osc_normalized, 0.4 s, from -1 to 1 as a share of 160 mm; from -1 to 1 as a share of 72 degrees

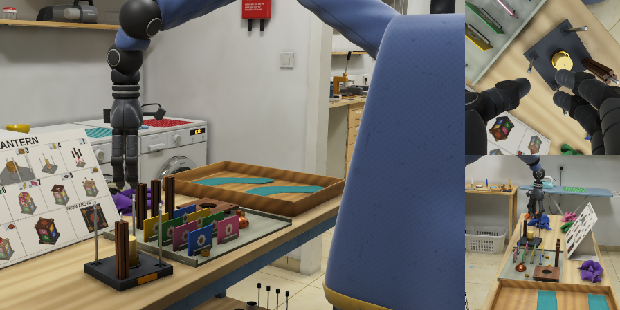R 687 97 209, -2 1 -100, -64 77 2, 29, tips 0 -27 176, 15 25 178, -15 25 178. Camera -242 975 506, 58 -79 -19, -80 -59 2

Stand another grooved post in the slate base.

[0.359, -0.450, -0.045, -0.002, -0.003, 0.016, 0.62, 0.000, 0.000, 0.000, 0.000, 0.000, 0.000, 0.000, 0.000, 0.000]
